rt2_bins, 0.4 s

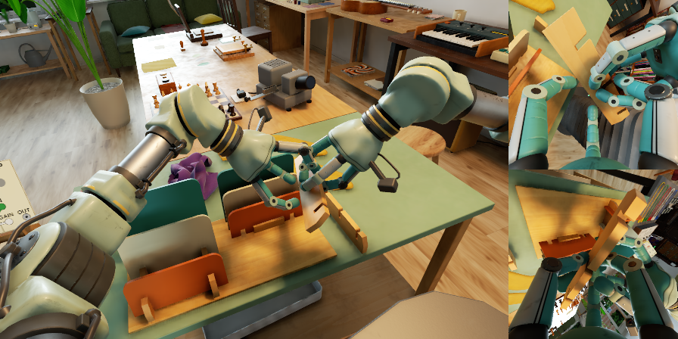R 472 -169 201, 34 58 -74, 38 63 68, 11, tips 0 -15 147, 10 7 144, -10 7 144. L 482 -152 202, -37 -64 -67, -34 -58 74, 62, tips 0 43 147, 32 -19 146, -31 -19 146. Base. Camera 137 108 574, 71 -35 -61, -50 -87 -8

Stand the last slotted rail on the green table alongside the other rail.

0 128 116 121 118 130 133 255 128 128 128 124 130 126 132 130 126 140 177 144 128 128 128 117 128 127 129 129 127 129 126 127 129 128 128 128
